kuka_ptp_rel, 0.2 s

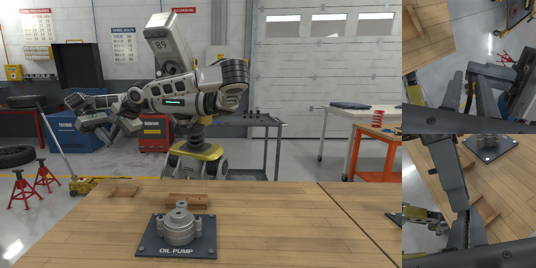R joints 82 61 -76 116 -60 58 -41, 391 -90 177, 0 76 -65, 100 -1 -1, 5. L joints 114 27 -106 109 -59 40 71, 386 -67 195, 1 -65 -76, 1 -76 65, 20. Torso joints 340. Base. Camera 911 562 404, -85 -45 -26, -47 88 -1

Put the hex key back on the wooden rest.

R: GRIP(0.0)
L: PTP_REL {A1 0.73, A2 2.06, A3 1.08, A4 0.57, A5 1.27, A6 1.95, A7 -0.96}
